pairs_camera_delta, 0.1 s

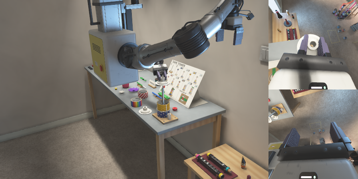R 419 -220 1075, 7 93 37, 42 31 -85, 94. L 189 -79 1604, 15 74 -66, -99 11 -10, 30. Base. Camera 834, -7 -93 -37

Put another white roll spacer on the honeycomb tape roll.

R: position x=+0 y=+0 z=+0 | L: position x=+1 y=+7 z=+3 grip=-6 | base forward=+0 left=+0 turn_left=+0.0
